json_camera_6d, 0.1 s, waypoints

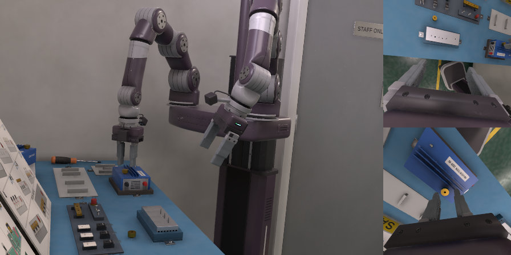R -220 116 1463, -7 99 16, 96 11 -27, 34. L 52 64 1144, -48 84 23, -25 -39 89, 94. Base. Camera 431, 7 -99 -14
{"right": {"position": [-0.220, 0.116, 1.463], "rotation": [0.287, -0.132, 0.949, 0.956, 0.108, -0.274], "gripper": 0.034}, "left": {"position": [0.052, 0.064, 1.144], "rotation": [-0.838, -0.368, -0.402, -0.253, -0.391, 0.885], "gripper": 0.094}, "base": [0.000, 0.000, 0.000]}

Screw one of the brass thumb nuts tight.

{"right": {"position": [-0.219, 0.118, 1.462], "rotation": [-0.114, -0.326, 0.938, 0.989, 0.052, 0.138], "gripper": 0.034}, "left": {"position": [0.051, 0.064, 1.144], "rotation": [-0.838, -0.369, -0.402, -0.253, -0.390, 0.885], "gripper": 0.094}, "base": [0.000, -0.001, 0.001]}
